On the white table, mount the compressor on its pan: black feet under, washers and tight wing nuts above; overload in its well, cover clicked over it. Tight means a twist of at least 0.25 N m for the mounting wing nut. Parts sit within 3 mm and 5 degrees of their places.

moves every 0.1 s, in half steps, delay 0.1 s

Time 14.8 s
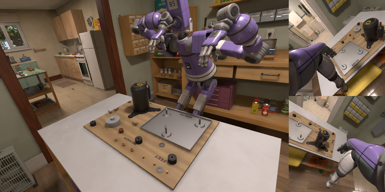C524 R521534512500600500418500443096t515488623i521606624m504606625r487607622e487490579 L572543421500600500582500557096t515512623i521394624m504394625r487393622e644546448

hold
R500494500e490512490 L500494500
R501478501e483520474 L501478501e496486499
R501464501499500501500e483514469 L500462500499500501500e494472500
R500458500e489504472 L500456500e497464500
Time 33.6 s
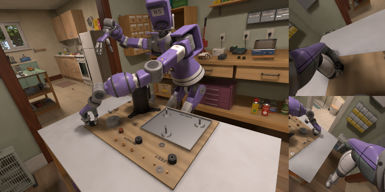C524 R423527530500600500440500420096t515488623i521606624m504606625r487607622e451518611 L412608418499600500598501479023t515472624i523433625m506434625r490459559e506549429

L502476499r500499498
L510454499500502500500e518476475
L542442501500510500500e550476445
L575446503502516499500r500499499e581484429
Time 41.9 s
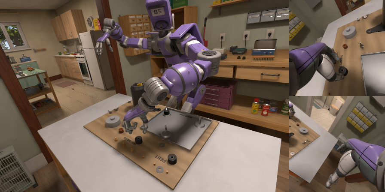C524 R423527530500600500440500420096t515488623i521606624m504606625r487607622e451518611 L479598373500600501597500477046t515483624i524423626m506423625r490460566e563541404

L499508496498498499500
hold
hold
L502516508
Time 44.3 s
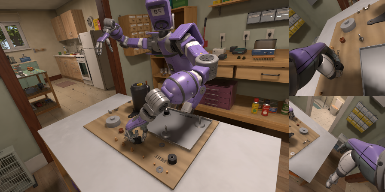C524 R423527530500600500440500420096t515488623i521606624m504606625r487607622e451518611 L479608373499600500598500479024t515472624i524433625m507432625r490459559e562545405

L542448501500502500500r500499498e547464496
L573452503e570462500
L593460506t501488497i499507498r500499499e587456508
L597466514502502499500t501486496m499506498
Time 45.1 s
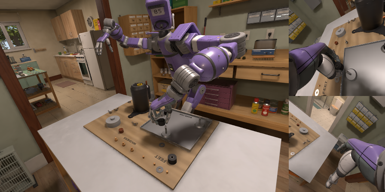C524 R423527530500600500440500420096t515488623i521606624m504606625r487607622e451517611 L509591379499600499598500478023t515471624i524433626m506433625r490457556e591527409

L510516508
L502508501
Lt501490497i499506498m501504499
hold
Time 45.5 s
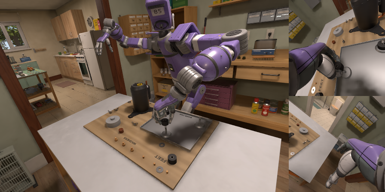C524 R423527530500600500440500420096t515488623i521606624m504606625r487607622e451517612 L511593381500600500598500479023t515471624i524434626m506433625r490457556e594525410

hold
L501502498
L501504498501500502500
L502508499
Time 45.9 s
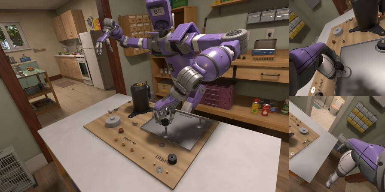C524 R423527530500600500440500420096t515488623i521606624m504606625r487607622e451517612 L511594381500600500598500479024t515472624i524434625m507433625r490457556e594525410

L502510499
L500510500
L500510500
L500512500
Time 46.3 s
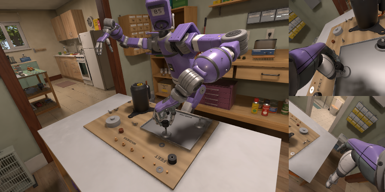C524 R423527530500600500440500420096t515488623i521606624m504606625r487607622e451517612 L511595381500600500598501479024t515472624i524434625m507433625r490457556e593525410

L500512500
L500510500
L500508500
L500506500
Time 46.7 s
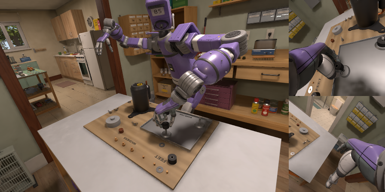C524 R423527530500600500440500420096t515488623i521606624m504606625r487607622e451517612 L511598381500600500598500479024t515472624i524434625m507433625r490457556e593526410

hold
hold
hold
L500514500
L500530500
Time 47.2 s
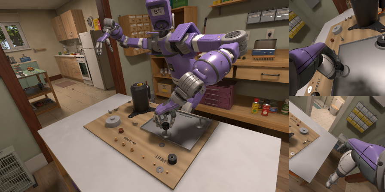C524 R423527530500600500440500420096t515488623i521606624m504606625r487607622e451517612 L511598381500600500598500479024t515472624i524434625m507433625r490457556e593526410

L500536500
L500534500t502488497m499505498
L500520500
hold
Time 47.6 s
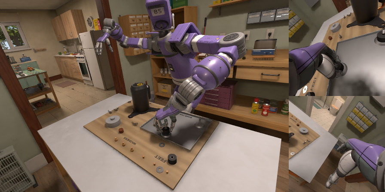C524 R423527530500600500440500420096t515488623i521606624m504606625r487607622e451517612 L511605381500600500598500479024t515472624i524434625m506433625r490457556e591528409

Lt501488497
hold
Lt501491498i499505499m500503499
Lt500497500i500502500m500501500
Lt500501500i500499500m500499500
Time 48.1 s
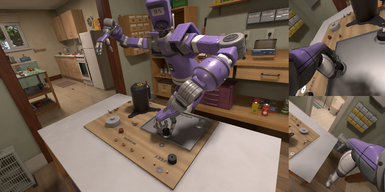C524 R423527530500600500440500420096t515488623i521606624m504606625r487607622e451517612 L511606381500600500598500479024t516473624i524434625m506433625r490457556e591528409

Lt500501500i500499500m500499500
Lt500502500i500498500m500498500
Lt500502500i500498500m500497500
Lt500505500i500494500m500494500r500501501
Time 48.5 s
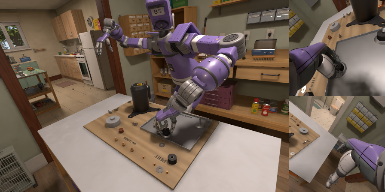C524 R423527530500600500440500420096t515488623i521606624m504606625r487607622e451517612 L511606381500600500598500479028t515475624i524432626m506432625r490457556e591528409

Lt500508500i500492500m500493500r500501505
Lr500501505
Li499497500r500501506
Lr500501505
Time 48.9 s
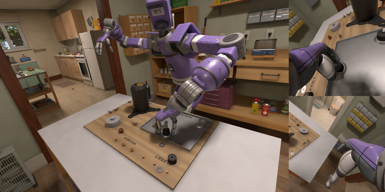C524 R423527530500600500440500420096t515488623i521606624m504606625r487607622e451517612 L511606381500600500598500479043t515482624i524424626m506424625r490458560e591528409

Lr500501504
hold
hold
L500480500i500499500m500499500
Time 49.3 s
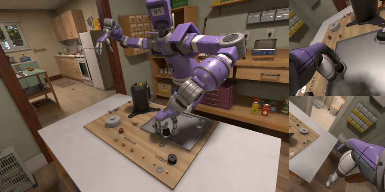C524 R423527530500600500440500420096t515488623i521606624m504606625r487607622e451517612 L511606381500600500598500479045t515483624i523423626m506424625r490460566e591528409

L501460496
L506458469500496500500
L509470440500492500500
L505484418500488500500
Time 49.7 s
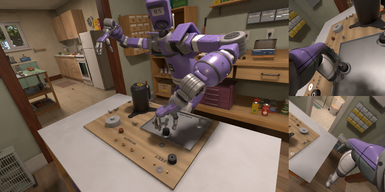C524 R423527530500600500440500420096t515488623i521606624m504606625r487607622e451517612 L512599377499600500598501480046t515483624i523423626m506423625r490460566e592527409

L500492405499482498500
L497496402499480498500
L495498402500480500500
L495498404498480501500
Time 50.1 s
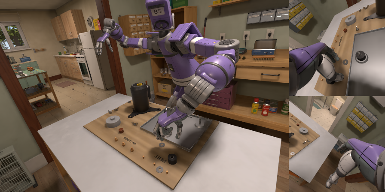C524 R423527530500600500440500420096t515488623i521606624m504606625r487607622e451517612 L512597357500600501600500493046t515483624i523422626m506423625r490460566e584533407

L496502414498480499500e424522487
L497512443498486499500
L499522471
L501520489
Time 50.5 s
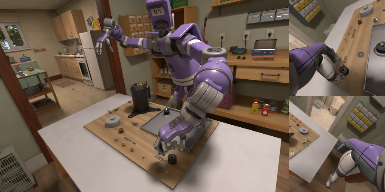C524 R423527530500600500440500420096t515488623i521606624m504606625r487607622e451517611 L511599342500600501600500504046t515483624i523422626m506423625r490460566e569538404

hold
hold
hold
L498516507500498500500
L497532513
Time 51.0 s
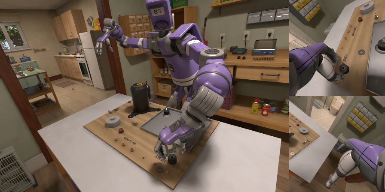C524 R423527530500600500440500420096t515488623i521606624m504606625r487607622e451517611 L511600341500600500600500504046t515483624i523422626m506423625r490460566e567540404

L499538511
L499534504
L498522501
hold
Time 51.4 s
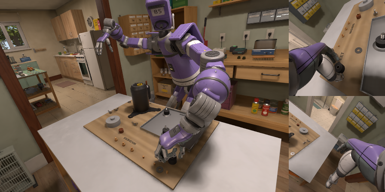C524 R423527530500600500440500420096t515488623i521606624m504606625r487607622e451517611 L511607343500600500600500505046t515483624i523422626m506423625r490460566e568542405

hold
Lt500497500i500503500m500503500
Lt500491500i500509500m500508500
Lt500488500i500512500m500512500
Lt500497500i500502500m500501500
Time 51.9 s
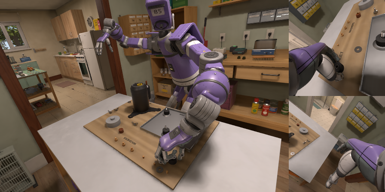C524 R423527530500600500440500420096t515488623i521606624m504606625r487607622e451517611 L511608343500600500600500505039t515480625i523426626m506426625r490460566e567543405

Lt500492498i500504499m500504499r500500499
Lt501486496i499507498m500506498r500500497
Lt501483495i499510497m500510497
Li499509498m500507498r500500497
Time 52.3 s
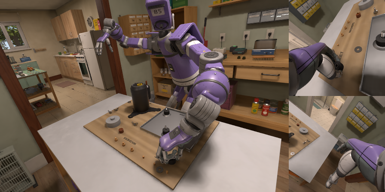C524 R423527530500600500440500420096t515488623i521606624m504606625r487607622e451517611 L511608343500600500600500505025t515472624i524432625m506432625r490460564e567543405

Lr500500497
hold
Lr500500497
L500496500
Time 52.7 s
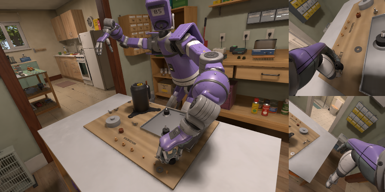C524 R423527530500600500440500420096t515488623i521606624m504606625r487607622e451517611 L511608343500600500600500505023t515471623i524433625m506434625r490460561e567543405

L502478501r500499497
L506460507500502500500
L526456528500508500500
L545462552502516499500r500499499
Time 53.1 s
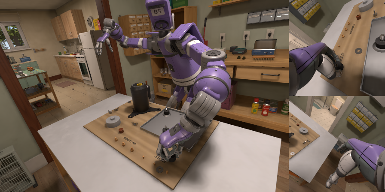C524 R423527530500600500440500420096t515488623i521606624m504606625r487607622e451517611 L512604344500600500600500505023t515471623i524433625m506434625r490459557e570541404

L559472567502522499500
L564478576502524499500
L566482578502524499500
L569482579502524499500
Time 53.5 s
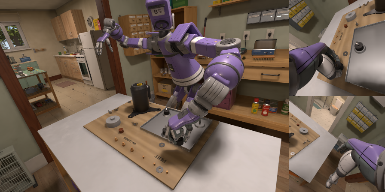C524 R423527530500600500440500420096t515488623i521606624m504606625r487607622e451517611 L523597356501600500600499491023t515471623i524433625m506433625r490458556e588530408

L566484578502524501500e561440536
L568484577502526501500e558446540
L566482576502526499500e552456540
L566482576502524499500e549454543
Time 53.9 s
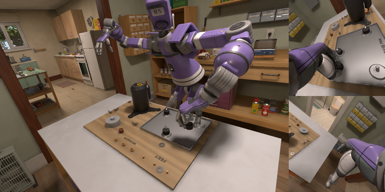C524 R423527530500600500440500420096t515488623i521606624m504606625r487607622e451518611 L536594373500600499596500473023t515471623i524433625m506433625r490458556e602517415

L563484572502522499500
L559488567502522499500
L541506547502516499500
L521520525502508499500
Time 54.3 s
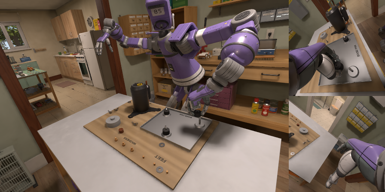C524 R423527530500600500440500420096t515488623i521606624m504606625r487607622e451517611 L550590388500600499591499458023t515471623i524433625m506433625r490458556e611508424

L506518509
hold
hold
Lt502487497r500499499
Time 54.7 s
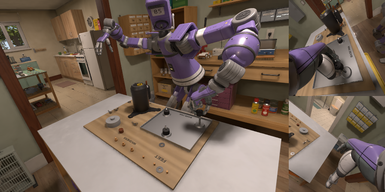C524 R423527530500600500440500420096t515488623i521606624m504606625r487607622e451517612 L552593391501600500589499455023t515471623i524433625m506433625r490458556e612507425

hold
L502504499
L504506499501500502500
L503508497
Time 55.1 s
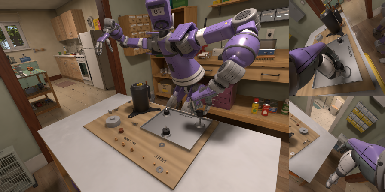C524 R423527530500600500440500420096t515488623i521606624m504606625r487607622e451517612 L553594391501600500589499455023t515471624i524433625m506434625r490457555e612508425

L501510498
L500512500
L501510502
L500510500
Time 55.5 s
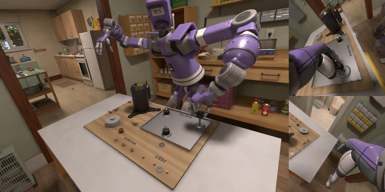C524 R423527530500600500440500420096t515488623i521606624m504606625r487607622e451517612 L553596391500600500589500455023t515471624i524433625m506434625r490457555e612509425

L500510500
L500512500
L500510500
hold
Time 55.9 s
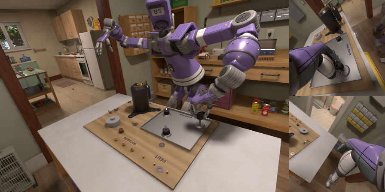C524 R423527530500600500440500420096t515488623i521606624m504606625r487607622e451517612 L553598391500600500589500455023t515471624i524433625m506434625r490457555e611510424

hold
hold
L500516500
L500530500
L500536500
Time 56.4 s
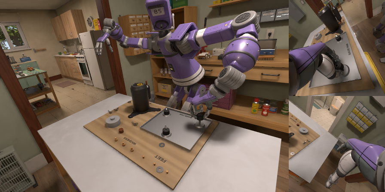C524 R423527530500600500440500420096t515488623i521606624m504606625r487607622e451517612 L553599391500600500589500455023t515471624i524433625m506434625r490457555e611510423

L500532500
L500518500
L500506500
hold
